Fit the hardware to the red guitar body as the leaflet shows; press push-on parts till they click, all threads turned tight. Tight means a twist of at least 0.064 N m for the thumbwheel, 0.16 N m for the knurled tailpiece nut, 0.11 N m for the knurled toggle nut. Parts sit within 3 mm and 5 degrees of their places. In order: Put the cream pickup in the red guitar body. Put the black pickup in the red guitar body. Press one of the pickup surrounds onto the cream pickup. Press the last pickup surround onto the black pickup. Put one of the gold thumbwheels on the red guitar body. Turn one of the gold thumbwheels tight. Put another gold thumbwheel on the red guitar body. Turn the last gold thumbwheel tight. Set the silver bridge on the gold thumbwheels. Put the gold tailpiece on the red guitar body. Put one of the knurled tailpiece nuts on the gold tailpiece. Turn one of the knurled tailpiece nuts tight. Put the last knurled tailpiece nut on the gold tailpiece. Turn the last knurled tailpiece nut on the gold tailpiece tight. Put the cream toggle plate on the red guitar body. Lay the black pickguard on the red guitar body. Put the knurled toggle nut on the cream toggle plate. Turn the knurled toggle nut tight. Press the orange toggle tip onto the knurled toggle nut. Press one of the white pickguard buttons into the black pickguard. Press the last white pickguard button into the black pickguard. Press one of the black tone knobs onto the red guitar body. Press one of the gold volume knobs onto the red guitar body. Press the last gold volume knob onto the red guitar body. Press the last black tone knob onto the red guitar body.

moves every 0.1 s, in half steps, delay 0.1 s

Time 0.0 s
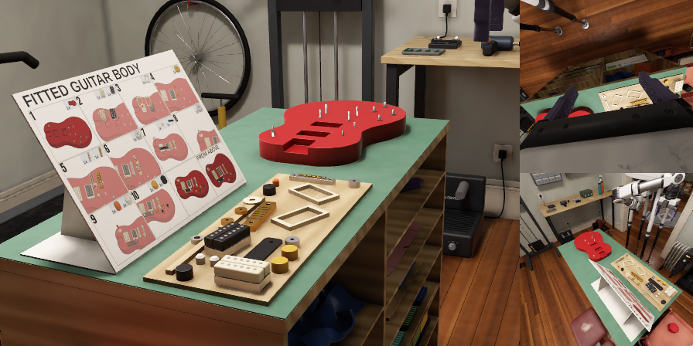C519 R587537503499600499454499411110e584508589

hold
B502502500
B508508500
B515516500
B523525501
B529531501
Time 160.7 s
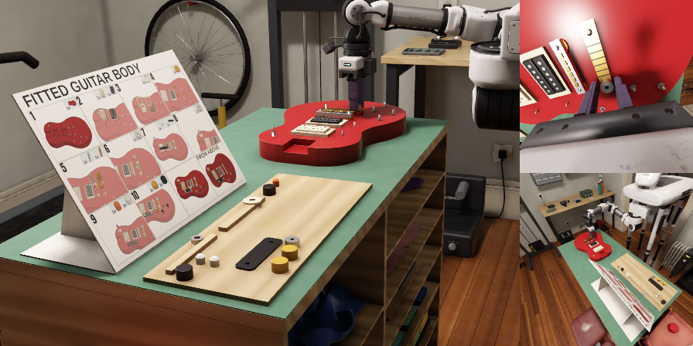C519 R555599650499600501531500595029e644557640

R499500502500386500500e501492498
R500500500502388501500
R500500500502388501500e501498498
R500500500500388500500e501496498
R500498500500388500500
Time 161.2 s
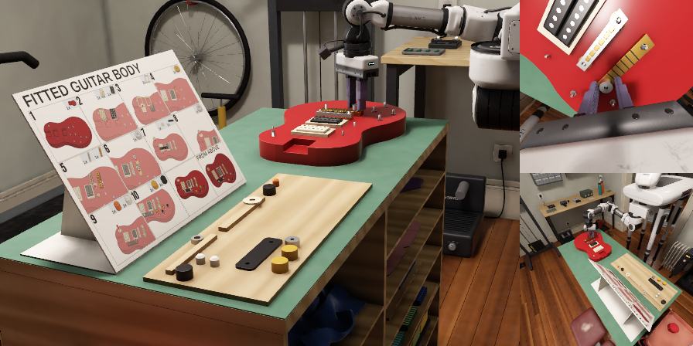C519 R555599650499600501435499576029e644556640

R500500500500386500500e500500500
R500502500501386498500e501494498
R500500500501388498500e502502501
R500500500500388500500e501494498
R500500500500392500500
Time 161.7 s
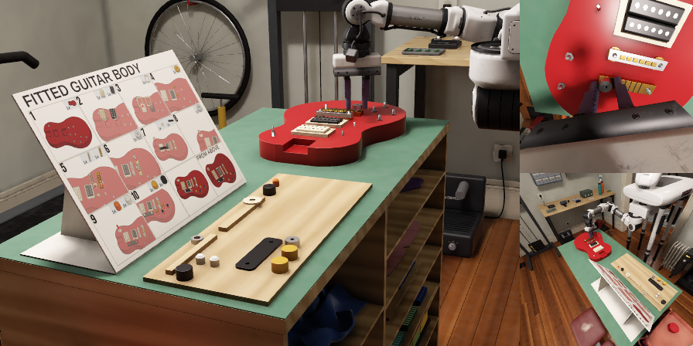C519 R555599650499600501400499493029e644557640

R500498500500412500500
R498500499500436500500
R500500500500466500500
hold
hold
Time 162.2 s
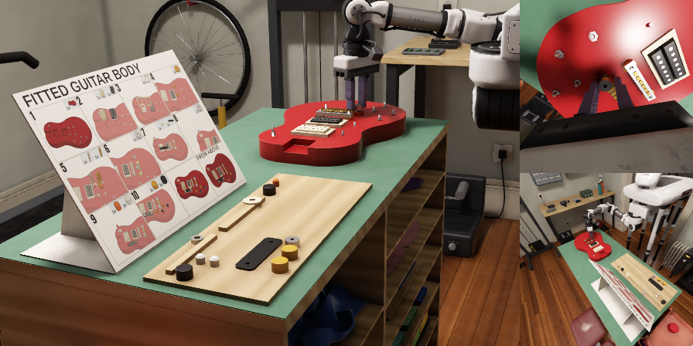C519 R555599650499600501422500438029e644559641

R500500500500500500484
hold
hold
hold
hold
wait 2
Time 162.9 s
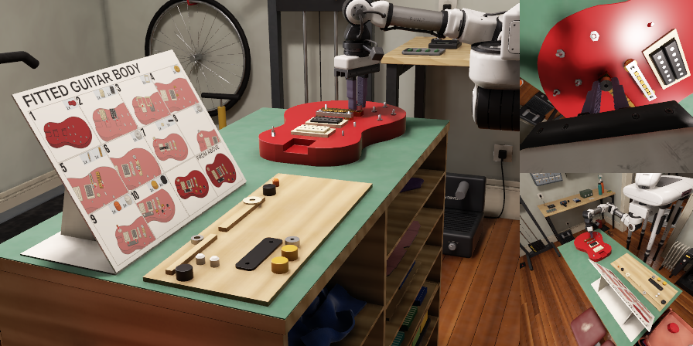C519 R556599650500600501422500438020e644559641

R498500499500500500490
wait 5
R498500499500546500500
R498500499500592500500
R498500499500612500500e504462489
R498500499499614502500
R498500499499616502500
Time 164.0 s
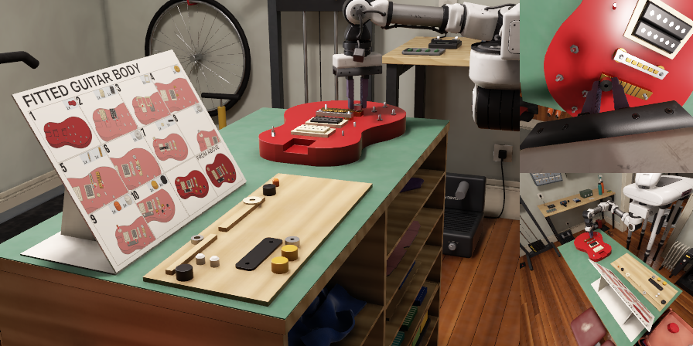C519 R556599650500600501400500495020e644555639

R498500499500614500500
R497500498500614500500
R497500498499614502500e500480493
R496500500499614502500e499492497
R496500500499614502500e499504502
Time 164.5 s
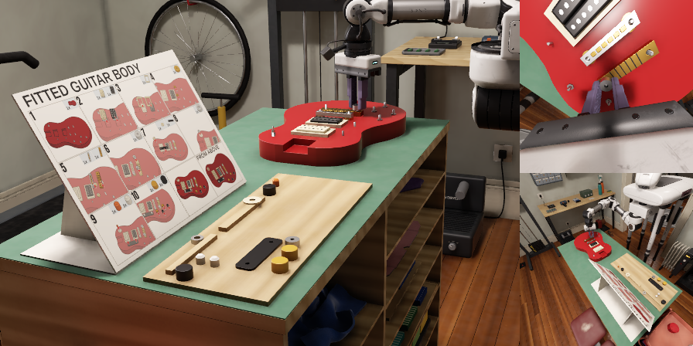C519 R556599650500600501445499584020e645546636

R496500500499614502500e499504502
R496500500499614502500e500500500
R496500500499614502500e499504502
R496500500499614502500
R496500500500614500500e499504502
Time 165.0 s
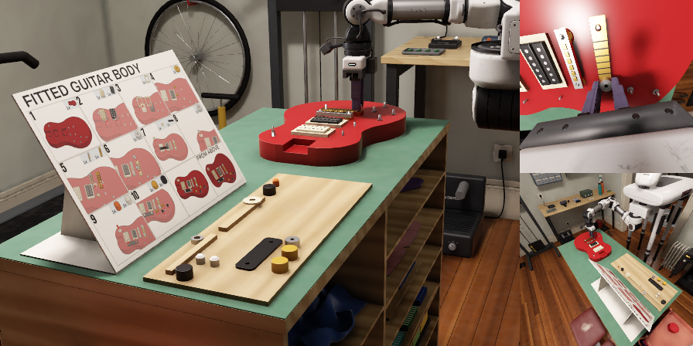C519 R556599650500600501544500590020e645546636

R496500502500614500500e499502502
R496500502501612503500e501506503
R496500502502614501500e500500500
R496500502500614500500e501496498
R496500502500614500500e500500500
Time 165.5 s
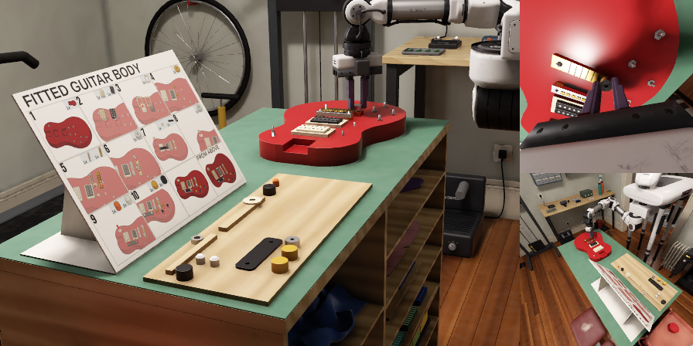C519 R556599650500600500600500498020e645546636

R497500501502614501500e500500500
R499500502502614501500e501508503
R499500502500614500500
R499500502499610502500
R499500502499588502500e500474488
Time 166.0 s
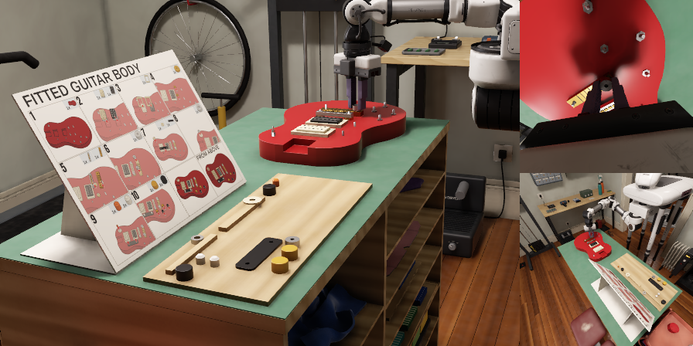C519 R555599650499600501550501413020e645544635

R499500502500562500510e501496498
R499500502500534500508
hold
hold
hold
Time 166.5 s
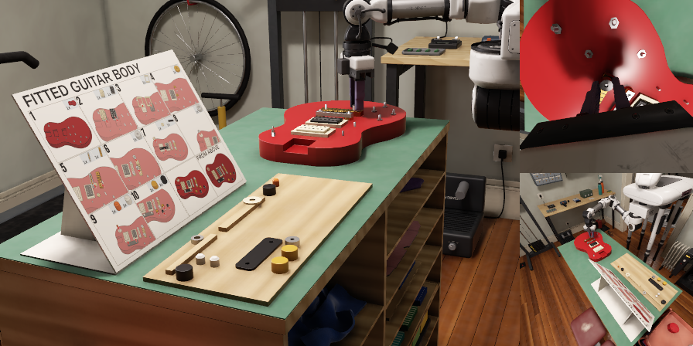C519 R555599650499600501523501403028e645543635

hold
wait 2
R500500500500454500500
R500500500500410500500e501536514
R500502500500390500500
R500502500502390501500
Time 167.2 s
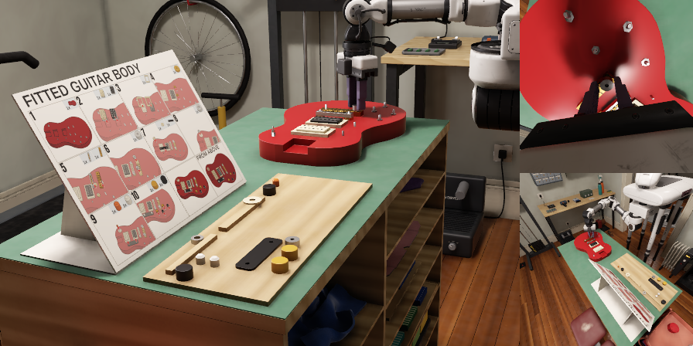C519 R555599650499600500560501420028e645549637

R500500500502388501500
R499500497501388498500e496540514
R498500499501388498500
R498500499500388500500e495526509
R502500501500390500500e501496498
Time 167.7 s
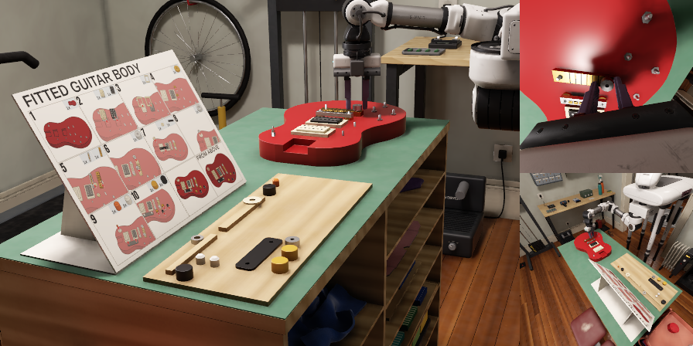C519 R555599650500600501600500500028e644556640

R502500501500390500500
R500500500500388500500e501494498
R498500499500388500500e501494498
R500500500502388501500
R500500500500388500500e502504501
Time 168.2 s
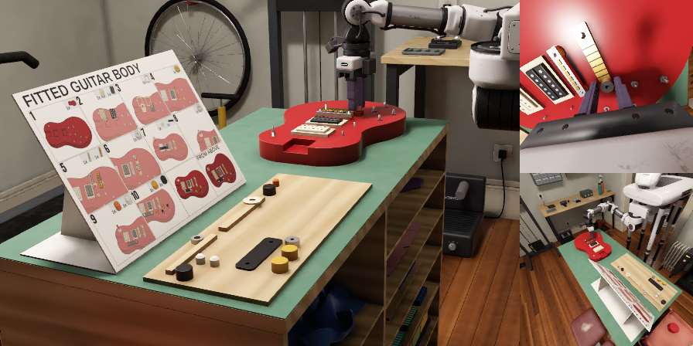C519 R555599650500600501544499590028e644557640

R500500500500388500500e501494498
R500500500500390500500
R500500500500390500500e501496498
R499500502500388500500e501494498
R502500501500388500500
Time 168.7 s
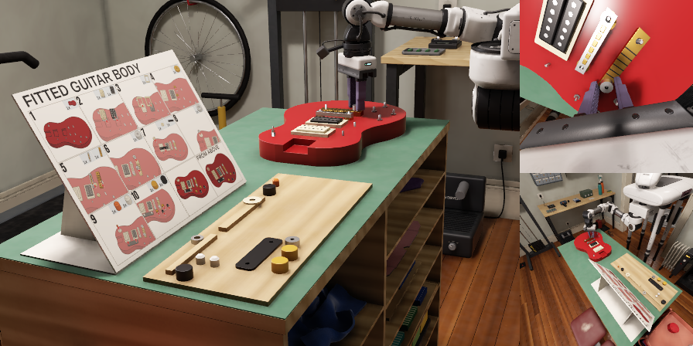C519 R555599650499600501446499584028e644556640

R500500500500388500500e500500500
R500500500500388500500e501494498
R501500498500388500500e500500500
R500500500500388500500e501496498
R500500500500388500500
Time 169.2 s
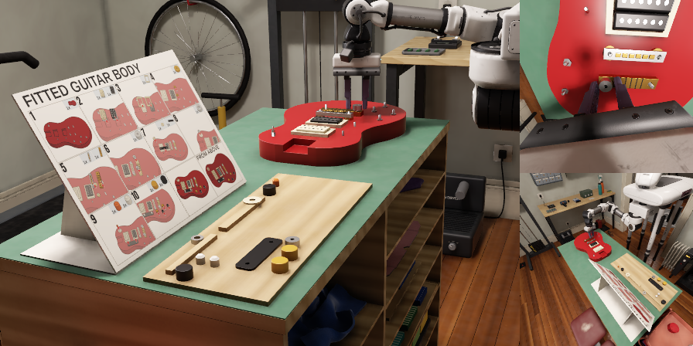C519 R555599650499600501400499508028e644557640

R500500500502390501500e499506502
R500502500500394500500e501492498
R500500500500412500500
R500500500500438500500
R500500500500466500500
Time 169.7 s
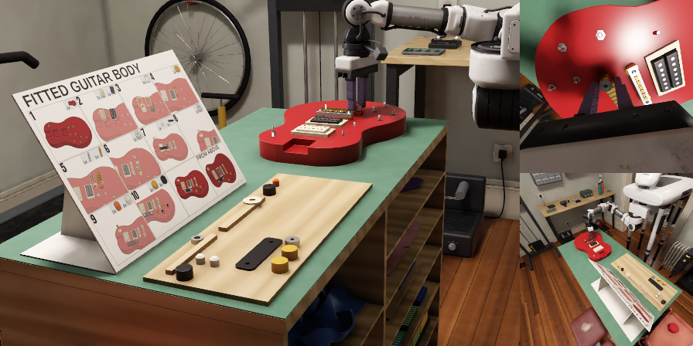C519 R555599650499600500440500420028e644558640

hold
hold
R500500500500502500485
hold
hold
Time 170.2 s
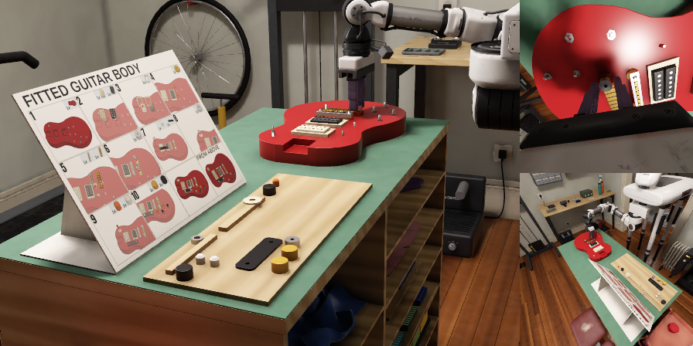C519 R555599650499600500447500415028e644558640

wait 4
R498500499500500500490
hold
hold
R498500499500544500500
R498500499500590500500e503468490
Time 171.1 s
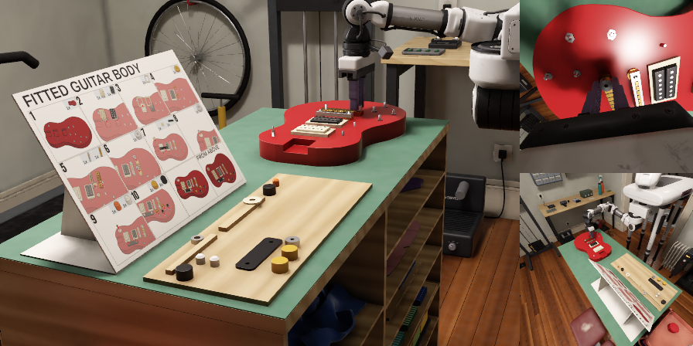C519 R555599650499600501445500417020e644557640

R498500499500610500500
R498500499500612500500
R498500499500614500500
R498500499500614500500
R498500499500612500500e500478493
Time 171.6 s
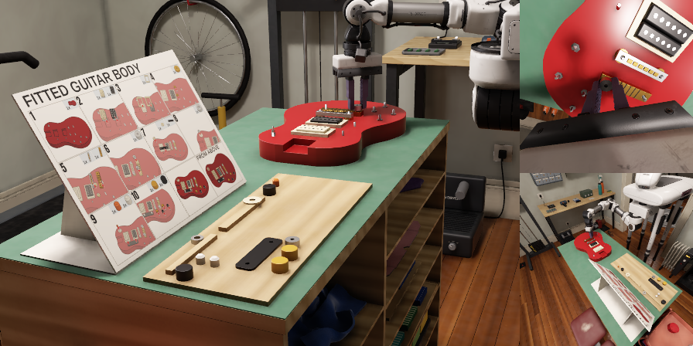C519 R556599650499600501400500491020e645550638

R498500499500612500500e499492497
R497500498499612502500e499492497
R497500498499614502500e497502501
R497500498499614502500
R496500500499612502500e499506502
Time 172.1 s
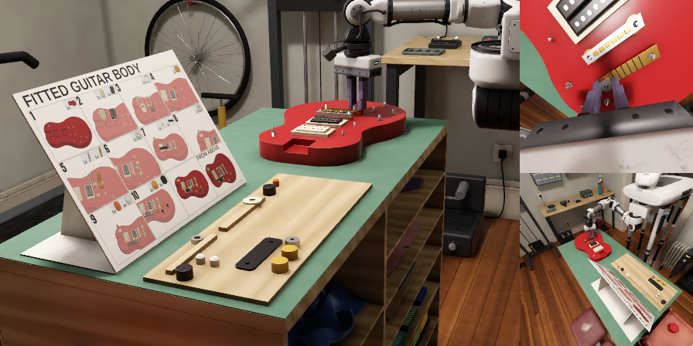C519 R556599650500600501448499586020e645546636

R496500500499612502500e499502502
R496500500499614502500e498506503
R496500500500614500500e499502502
R496500500500612500500e498496499
R495500501499612502500e499502502
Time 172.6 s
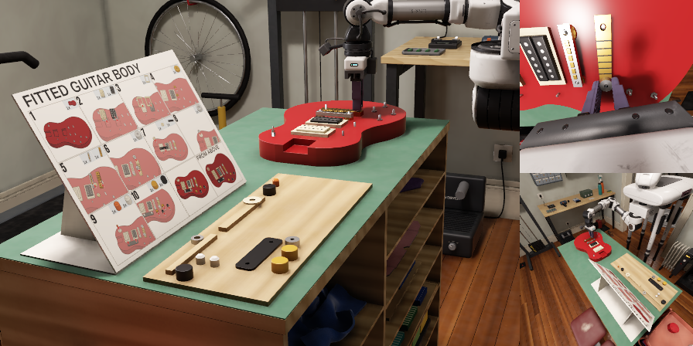C519 R556599650500600501546499589020e645546636

R496500502499614502500
R496500502502614501500e499504502
R496500502502614501500e502504501
R496500502500612500500e501506503
R496500502500612500500e500500500
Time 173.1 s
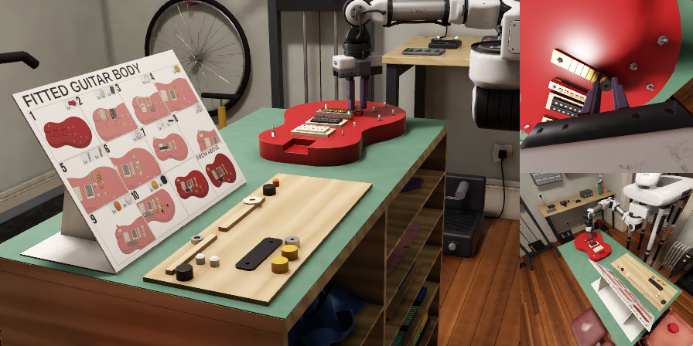C519 R556599650500600501600500508020e645546636

R496500502500614500500e499494497
R498500503500614500500e502502501
R499500502500614500500
R499500502500610500500
R499500502500590500500e500474488
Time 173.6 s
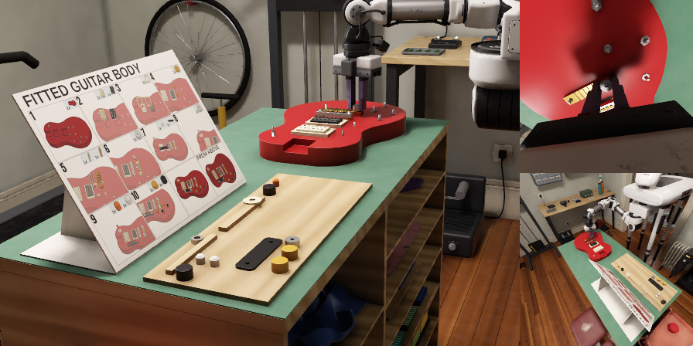C519 R555599650500600501567501425020e645545636

R499500502500562500510e501498498
R499500502500532500508
R499500502500512500500
hold
R500500500
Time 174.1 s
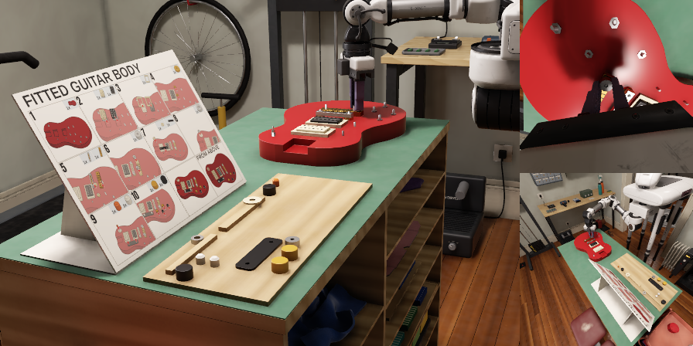C519 R555599650499600501523501403024e645543635

hold
hold
hold
R500500500500454500500
R500500500502408501500e502538515
R499500502502390501500
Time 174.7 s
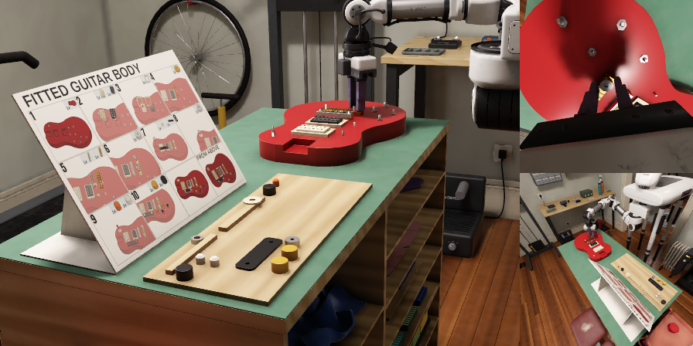C519 R555599650499600501544501410028e645544635

R500502500500390500500
R500500500500388500500
R500500500500388500500
R498500499503388499500e493536512
R498502499501388498500
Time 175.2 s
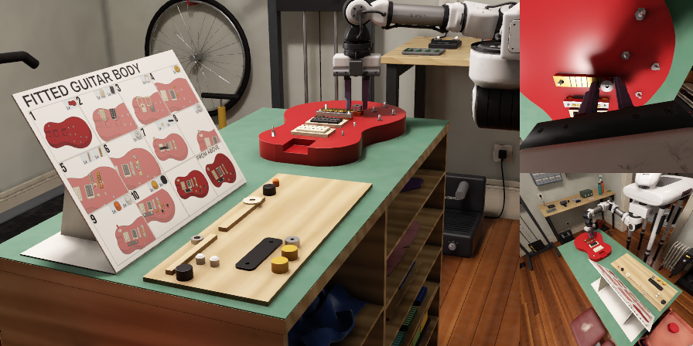C519 R555599650499600501600501500028e644556640

R500500500500388500500e499506502
R502500501500390500500
R503500499500390500500e503500499
R498500499500388500500e502490497
R500500500500388500500
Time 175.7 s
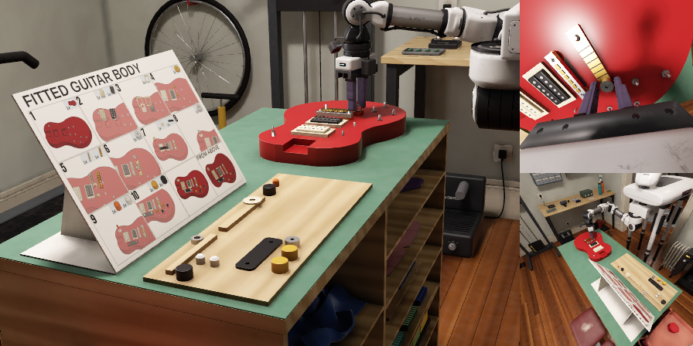C519 R555599650499600501561500579028e644558640

R500500500500388500500e501510503
R499500502500388500500e500498500
R500500500502388501500
R500500500500390500500e504494498
R500500500500390500500e502490497
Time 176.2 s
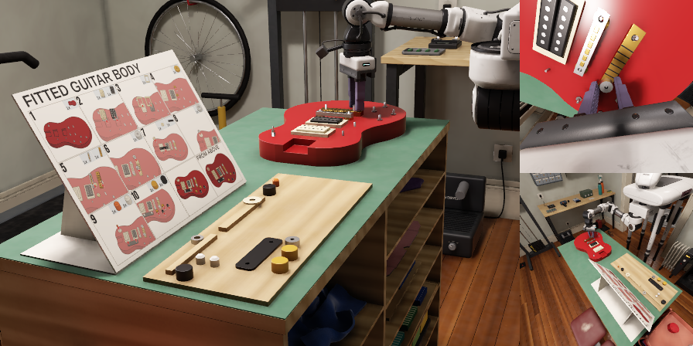C519 R555599650499600501455499589028e644557640

R500500500500388500500
R500500500500388500500e502504501
R500500500500388500500e501494498
R500500500500388500500
R500500500500388500500e501496498
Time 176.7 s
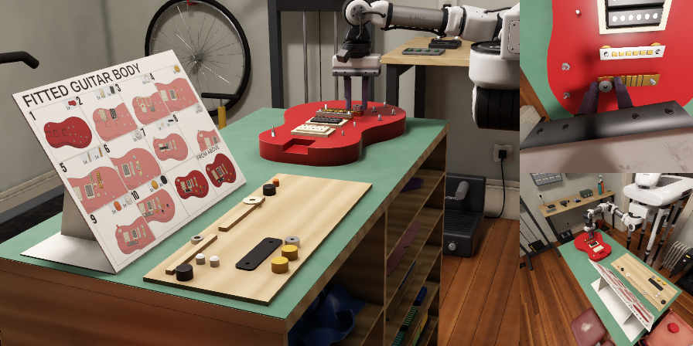C519 R555599650499600501400499508028e644558640

R500500500500388500500e501492498
R500500500500390500500
R500500500500394500500e500498500
R500500500500412500500e502490497
R500498500502436501500
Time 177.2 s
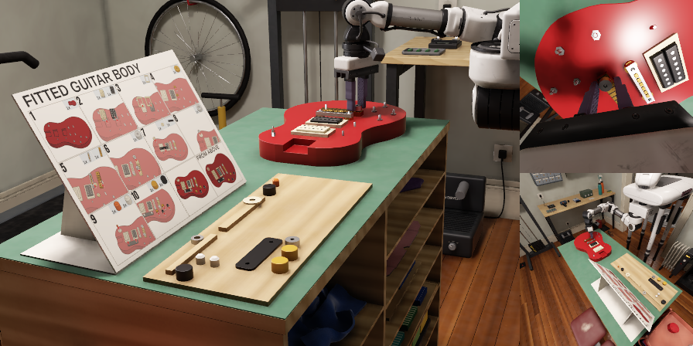C519 R555599650499600500436500423028e644557640

R500500500502466501500
hold
hold
R500500500500502500485
hold
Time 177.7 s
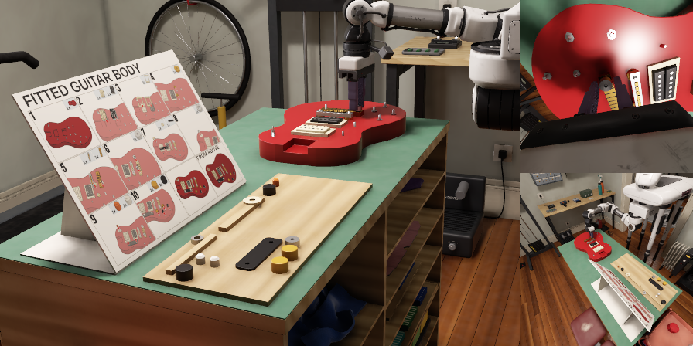C519 R555599650499600501448500415028e644558640

hold
hold
hold
hold
R498500499498544499500
R498500499498590499490
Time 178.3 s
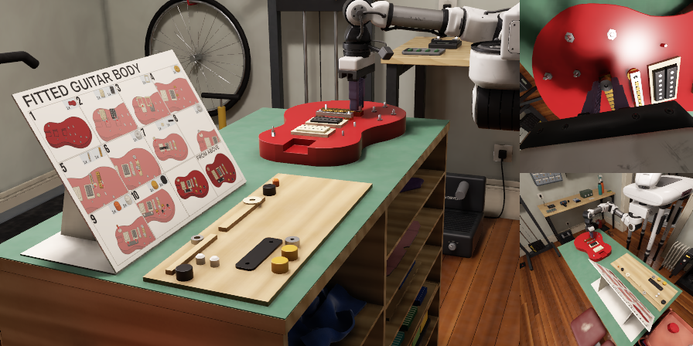C519 R555599650499600501445500416020e644558640

R498500499500610500500e503460488
R498500499500612500500
R498500499500614500500
R498500499500614500500
R498500499499612502500e501478491
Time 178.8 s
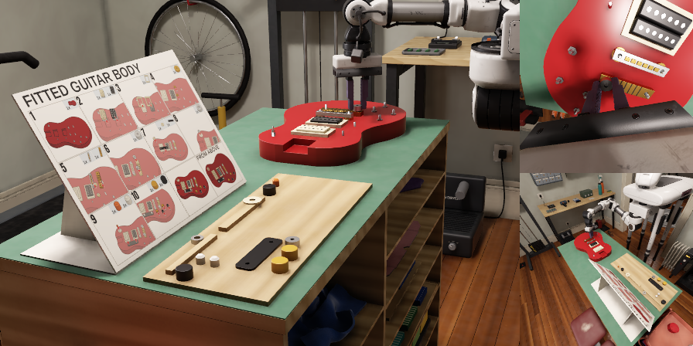C519 R556599650500600501400500501020e645549637

R497500498499612502500e499494497
R497500498499614502500e501506503
R497500498499614502500e501506503
R497500498499612502500e500500500
R496500500499612502500e499504502
